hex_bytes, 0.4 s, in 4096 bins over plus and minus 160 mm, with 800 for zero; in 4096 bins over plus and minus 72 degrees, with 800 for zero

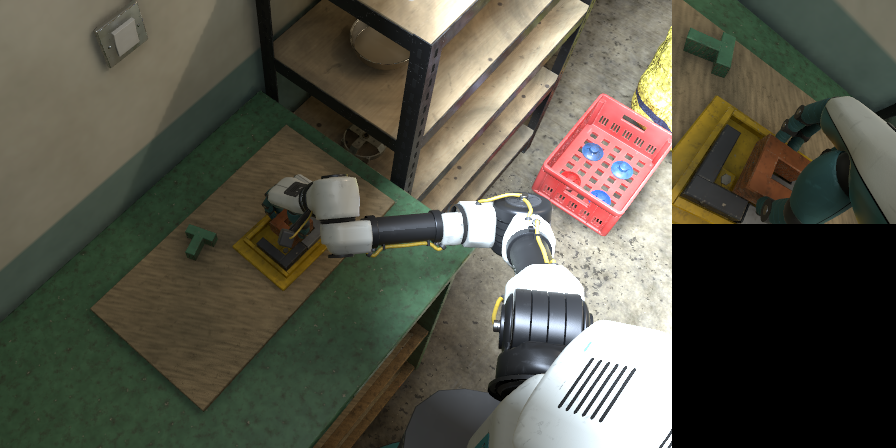R -71 1213 648, 0 100 0, -75 1 67, 53, tips 16 12 124, 24 81 125, 6 81 125, -11 43 56, -22 42 51. Base. Camera 1295, 1 88 47, 100 -2 0

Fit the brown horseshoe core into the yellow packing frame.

80580585B80080080099B800800800800800800800800800800800800800800800800800800
